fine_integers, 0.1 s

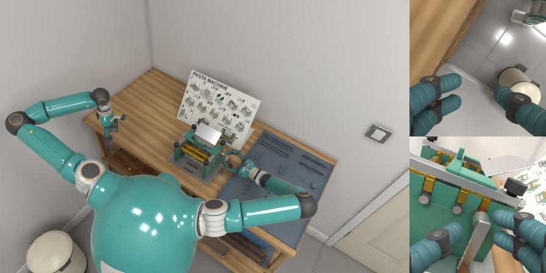R 457 -207 94, 39 91 -12, 85 -31 43, 28, tips 0 -23 145, 12 22 147, -12 22 147. L 332 331 200, 0 -1 -100, -97 -24 0, 30, tips 0 24 145, 12 -24 147, -12 -23 147. Base. Camera -371 -264 1249, 62 13 -78, 29 -96 6
45665,-20690,9371,-14217,-14878,-17094,2832,0,-2303,14547,1151,2235,14666,-1152,2244,14658,33202,33145,20020,24736,-19314,73,3035,0,2394,14500,1152,-2354,14658,-1151,-2347,14676,0,0,0

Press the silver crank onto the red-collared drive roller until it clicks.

44283,-23864,11812,-14204,-14887,-17096,2845,0,-2357,14515,1151,2284,14671,-1152,2259,14689,33180,33134,20042,24741,-19315,76,3078,0,2418,14504,1151,-2342,14663,-1151,-2335,14681,-4,-6,-1
